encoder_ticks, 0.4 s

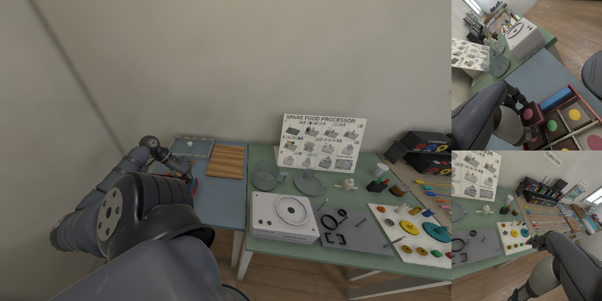R joints 81 41 -60 113 -121 100 -120, 541 -155 352, 0 0 -100, 100 0 0, 96, tips 15 -12 123, 21 106 124, 4 106 125, -13 107 122, -28 104 102. L joints -47 33 63 108 92 -90 -74, 193 523 99, 1 0 -100, -74 67 0, 21, tips 15 -22 124, 15 -72 125, 6 -43 69, -10 -41 61, -22 -40 55. Torso joints 761. Base. Head 54 41. Camera 99 68 661, 44 61 -66, 81 -59 0
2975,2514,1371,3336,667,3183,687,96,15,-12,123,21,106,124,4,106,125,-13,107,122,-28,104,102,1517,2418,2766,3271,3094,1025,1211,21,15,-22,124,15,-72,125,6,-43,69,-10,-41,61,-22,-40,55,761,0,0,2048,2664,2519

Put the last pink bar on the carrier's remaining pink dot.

2975,2514,1370,3335,666,3182,686,96,15,-12,123,21,106,124,4,106,125,-13,107,122,-28,104,102,1434,2316,2858,3278,3130,968,1091,6,15,-26,123,16,-69,125,6,-43,69,-10,-41,61,-21,-40,55,761,0,0,2048,2664,2519
